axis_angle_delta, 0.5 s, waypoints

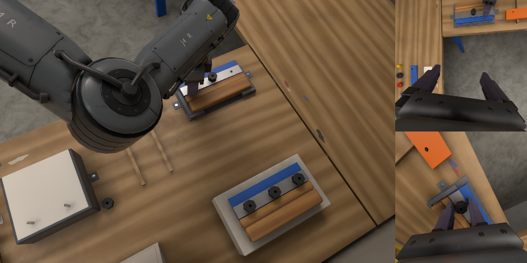R 422 -313 910, 0 0 -100, 38 93 0, 35. L 529 -16 1107, 13 -40 -91, -96 18 -21, 94. Base. Camera 225 -660 1552, 21 30 -93, 89 -46 5

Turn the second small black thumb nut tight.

right position: 0.1 0.0 0.0; rotation: 0.00 0.00 1.00 55.0
left position: 0.0 0.0 0.0
base: 0.0 0.0 0.0
